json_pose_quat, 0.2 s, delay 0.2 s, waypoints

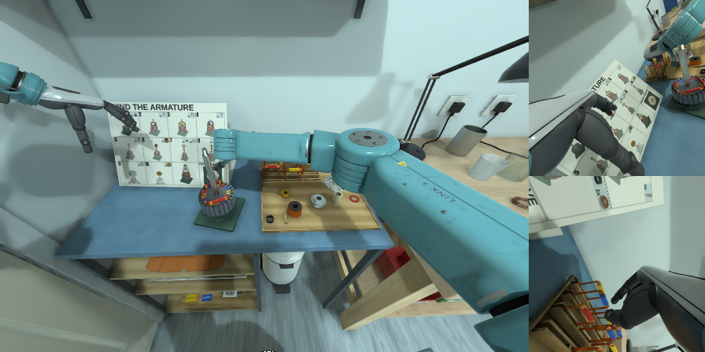R 669 -134 950, 12 -60 -79, 94 -20 29, 5, tips 15 32 124, 16 61 125, 6 43 74. L 667 290 1067, -5 -14 -99, -68 73 -7, 96, tips 15 12 123, 21 -106 124, 4 -106 125. Base. Head -12 42. Camera 177 -17 1303, 73 -15 -67, -21 -98 0
{"right": {"position": [0.669, -0.134, 0.950], "rotation": [0.294, 0.761, 0.561, -0.139], "gripper": 0.005, "thumb": [0.015, 0.032, 0.124], "index": [0.016, 0.061, 0.125], "middle": [0.006, 0.043, 0.074]}, "left": {"position": [0.667, 0.290, 1.067], "rotation": [0.051, 0.364, -0.928, 0.057], "gripper": 0.096, "thumb": [0.015, 0.012, 0.123], "index": [0.021, -0.106, 0.124], "middle": [0.004, -0.106, 0.125]}, "base": [0.000, 0.000, 0.000], "head": [-0.209, 0.734]}

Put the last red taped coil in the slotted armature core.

{"right": {"position": [0.668, -0.135, 0.925], "rotation": [0.292, 0.759, 0.565, -0.137], "thumb": [0.015, 0.032, 0.125], "index": [0.016, 0.062, 0.125]}, "left": {"position": [0.666, 0.290, 1.067]}}
